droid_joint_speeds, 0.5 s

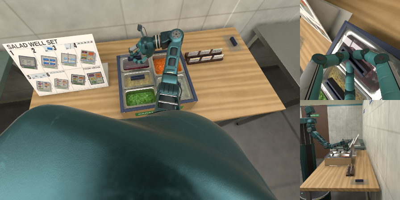R joints -19 42 66 85 -105 95, 475 352 168, -23 63 -75, 52 -57 -64, 11, tips 0 -11 150, 13 8 150, -13 8 151. Torso joints 644. Base. Camera 82 29 716, 35 20 -91, 49 -87 0

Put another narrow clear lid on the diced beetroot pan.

[0.01, 0.00, -0.01, 0.01, -0.02, -0.01, 1.00, 0.000, 0.000, 0.000, 0.000, 0.000, 0.000, 0.000, 0.000, 0.000, 0.000, 0.000, 0.000, 0.000]
